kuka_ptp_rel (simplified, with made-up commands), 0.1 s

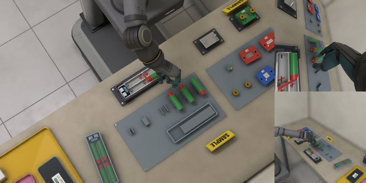R joints 30 -4 1 111 41 49 -94, 460 -120 62, 22 -21 -95, 78 62 5, 16, tips 13 19 104, 13 59 106, 5 36 62. Torso joints 334. Base. Camera 704 -403 1230, -23 16 -96, 56 83 0

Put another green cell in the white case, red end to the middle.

PTP_REL {A1 0.31, A2 4.05, A3 -0.08, A4 -4.81, A5 0.23, A6 5.38, A7 -5.18}
GRIP(16.0)
